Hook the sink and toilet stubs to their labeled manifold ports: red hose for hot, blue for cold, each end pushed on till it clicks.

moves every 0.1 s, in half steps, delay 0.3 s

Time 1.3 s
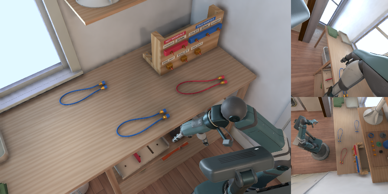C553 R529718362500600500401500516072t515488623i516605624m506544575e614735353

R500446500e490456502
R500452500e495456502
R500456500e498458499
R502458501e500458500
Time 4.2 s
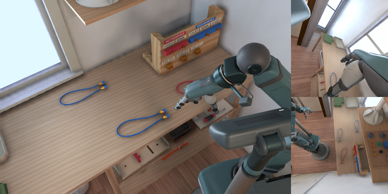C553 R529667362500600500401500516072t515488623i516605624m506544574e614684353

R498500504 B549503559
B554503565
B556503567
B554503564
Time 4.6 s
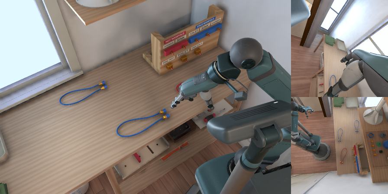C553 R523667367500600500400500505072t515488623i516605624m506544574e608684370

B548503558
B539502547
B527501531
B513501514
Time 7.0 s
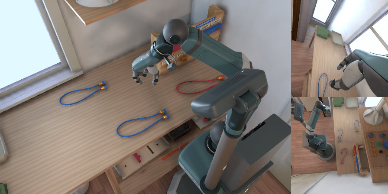C553 R489683409509600498402509520018t515522625i516567626m506544574e583683394

R501560598502522496500t501513497i501490497m500500498
R506562596502522496500t499500501i499506502m500500501
R514566593502520496500t500503500i500498500m500500501
R521568590502518496500t499496502i499507502
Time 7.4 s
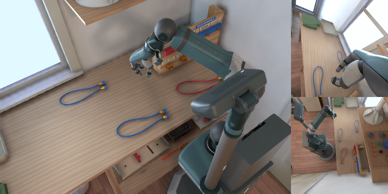C553 R487695429512599496408513538007t516529623i516559624m506544573e580682393

R524568587504518497500
R528570585503518499500
R535574579503516499500t500499500
R539574577505516498500
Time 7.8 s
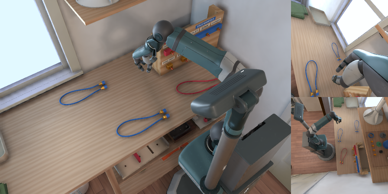C553 R489709447514599494415515551007t515531624i516561625m506544574e578682393

R543574572505514498500
R547576570505514498500
R549576566505514498500
R551576565505514498500
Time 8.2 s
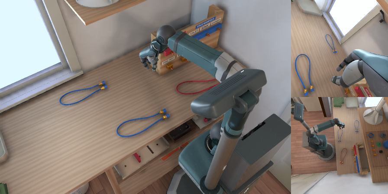C553 R495723462514599494422515560010t515529624i515564625m506544574e578682392

R552576564506514501500
R553578562506516501500
R552578559506516501500
R552580559506516501500
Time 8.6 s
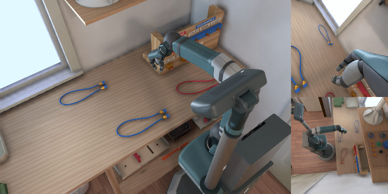C553 R504740476515599495429514569010t515529624i515564625m506544574e576682393

R553580557506516501500
R554580556507518504500
R553582553507518504500
R554584551508520506500
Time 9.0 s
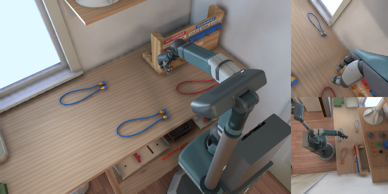C553 R515757488513599497437511577010t515529624i515564625m506544574e574682396

R554586549510524507500
R554586544509524509500
R553588541510526512500
R552592539511526513500
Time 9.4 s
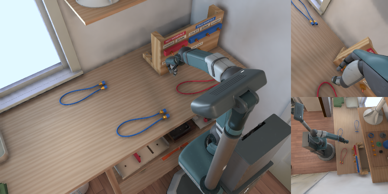C553 R526777501509600501451504587010t515529624i515564626m506544574e569683406

R549594532510524512500
R542590527508520511500
R528566519508514506500
R515540510
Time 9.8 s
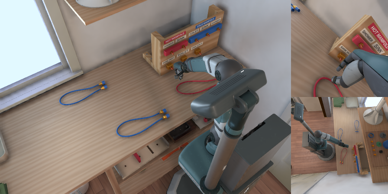C553 R535793509502600505466496594010t515529624i515564626m506544574e567685416

R506518501502502501500
R503506499
hold
hold
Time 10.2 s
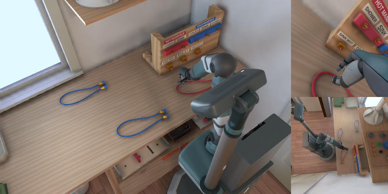C553 R541808513498600510476490597010t515529624i515564626m506544574e566689429

R503524504502500501500
R504546505502502501500
R503546506
R500530504502500501500
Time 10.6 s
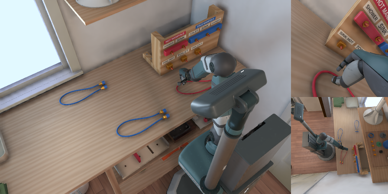C553 R541809513498599510477490597010t515529624i515564626m506544574e566689429

R484514505504496500500
R465506506504492500500
R442504508508488502500
R421502508510484503500i500502500
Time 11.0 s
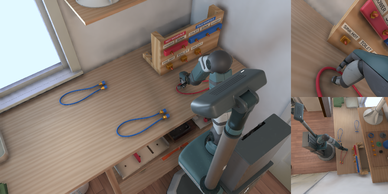C553 R541817515497599512476488596009t515529624i515563625m506544574e563693437

R406502507512480504500i500503500
R396500504515480506500
R394500500514480507500i500501500
R394500496512480507500
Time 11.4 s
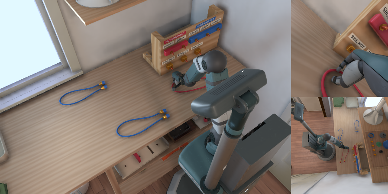C553 R526817517494598518466481592009t514529624i515564625m506544574e558696439

R393500493509480505500i500499500
R393500493504480505500
R394500492503482504500t502499500
R395502490501482503500
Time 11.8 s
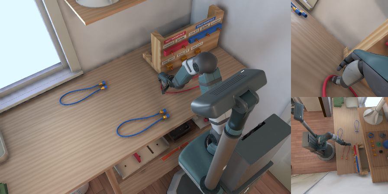C553 R507817517487596525455472585010t514530624i515565625m506544574e551699441

R395502485501482503500t502498500
R394500483503482504500t502498501
R396500479504482502500
R398502476502484501500
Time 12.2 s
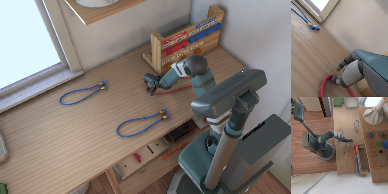C553 R484817515483595525444470578009t515530624i516565625m506544574e542703442

R399502474501484503500
R399502472503484504500
R400502470503484504500
R401502468501486503500
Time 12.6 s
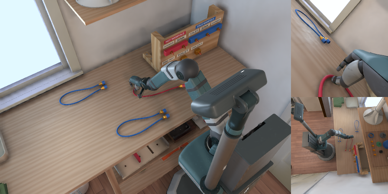C553 R462817511479595523435469569010t515529624i516565625m506544574e533707441

R401502464501486503500
R402502462501486503500
R405502461501486503500
R407502458503486504500
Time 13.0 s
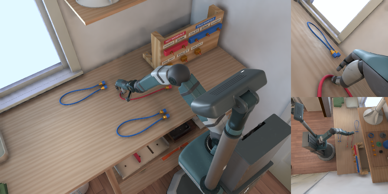C553 R438817504474594521427467560010t515529624i516565625m506544574e522714438

R406502455503486504500
R408502452503486504500
R411502451503486504500
R413502447503486506500
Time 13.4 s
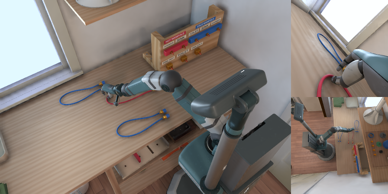C553 R418817495471594519422465552010t515529624i516565625m506544574e514721435

R414502444503488508500
R417502443503488508500
R419502439503486506500
R421502436503486506500t501498500
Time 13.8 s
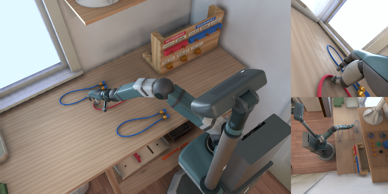C553 R398817483466592518418461543010t515529624i516565625m506544574e506729431

R423502432503488508500
R426502430501488507500
R430502427502488505500
R433502422502486505500t501498501
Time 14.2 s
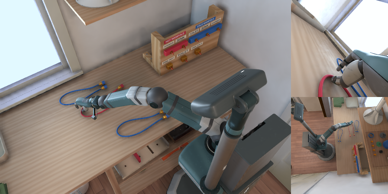C553 R383816472461591517416458535010t515529624i516565625m506544574e501736427

R439502418502486505500
R445502415502488505500
R452502411502488505500
R458502408500486504500
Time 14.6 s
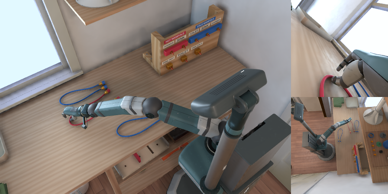C553 R368816455457589513415454526010t515529624i516565625m506544574e495747421

R470502403501486503500
R481502399499486502500
R494504400498488499500
R509504401499488497500
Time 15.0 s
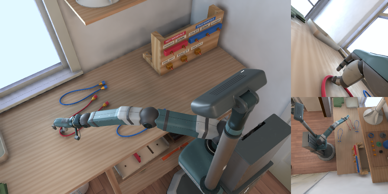C553 R358816433453588509414452516010t515529625i516565625m506544574e490756412

R524502402500488496500
R535502403500488496500
R549502411499488493500t501496500
R559502418498490490500
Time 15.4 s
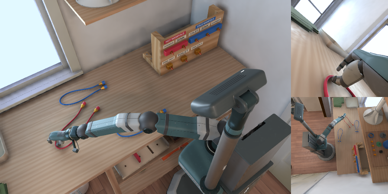C553 R359816412453588504412453508009t515530624i516565625m506544574e490750403

R568502427498490490500t501495500
R574500433500490491500t501495501
R578502437501490489500
R581502441499492488500
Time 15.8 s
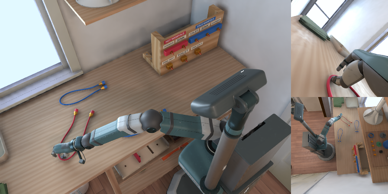C553 R370817396457590501410457502009t515530624i516565625m506544574e493738398

R584502447498492490500
R588502453499492493500
R584502461500492496500t500496501
R574502467500494496500
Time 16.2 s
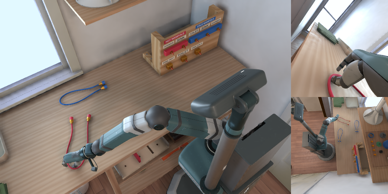C553 R387817383464593498407463495010t515529624i516565625m506544574e500724393

R558502476500494496500
R541498483
R515482492t500497501
R496464500
